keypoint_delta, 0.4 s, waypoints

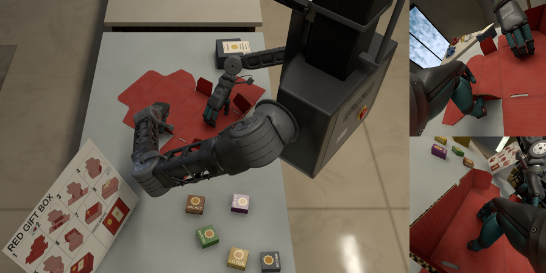R 69 1399 1255, 4 100 -4, -64 -1 -77, 67, tips 15 7 125, 21 91 125, 4 87 125, -12 91 122. L -143 1371 1206, 4 98 19, -20 19 -96, 26, tips 17 -19 107, 16 -75 108, 6 -43 74, -10 -40 67. Base. Camera 1416, 1 77 64, 100 -1 0

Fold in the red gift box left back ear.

R504518497519499517493502485t499489499i500500500m499520501r500500500 L522497519506497529503490518t500499500i500500500m500500501r500500500 B500500500
